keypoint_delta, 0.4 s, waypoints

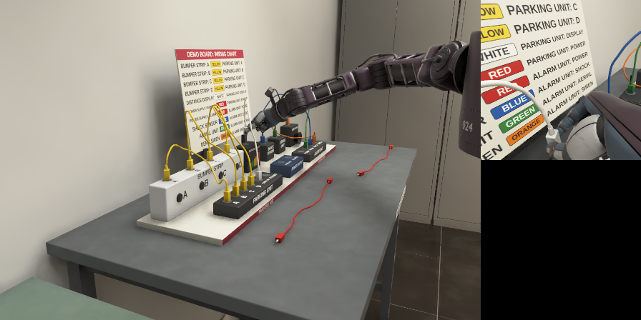R 21 248 1307, -77 63 -4, -6 0 100, 2, tips 13 29 104, 13 49 106, 6 38 53, -9 35 47, -18 35 43. Base. Camera 396, 0 26 97, 100 1 0

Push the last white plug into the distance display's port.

R500509497501500503501500494t502512496i502487495m500499501r500500500l500500500 B500500500
